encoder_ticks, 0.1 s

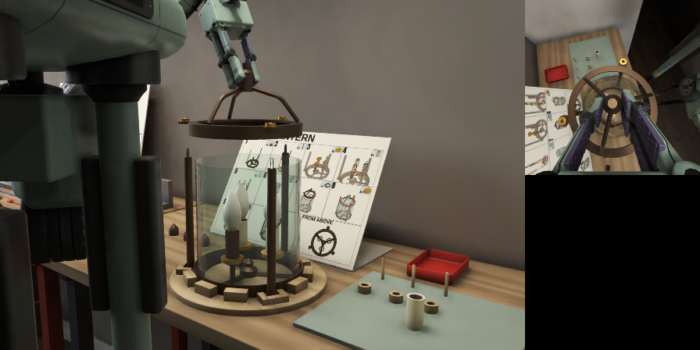R joints -26 112 43 87 36 114 40, 506 -203 394, -36 -34 -87, -68 73 0, 27. Torso joints 608. Base. Camera -378 -348 367, 98 12 -18, 12 -99 0
1753,3322,2539,3033,2457,3342,2505,27,608,0,0,2048

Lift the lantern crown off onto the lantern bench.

1711,3355,2565,2967,2447,3368,2562,19,609,0,0,2048
